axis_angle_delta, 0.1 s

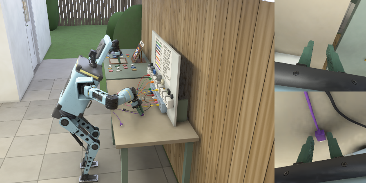R 527 -336 24, 40 -29 -87, 58 82 0, 30. L 404 445 253, 20 0 -98, 0 100 0, 30. Base. Camera 185 -2397 1160, 13 90 -41, 99 -14 0

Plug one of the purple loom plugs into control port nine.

right position: 0.1 0.0 -0.6; rotation: 0.26 -0.90 0.35 0.2
left position: 0.0 0.0 0.0
base: 0.0 0.0 0.0
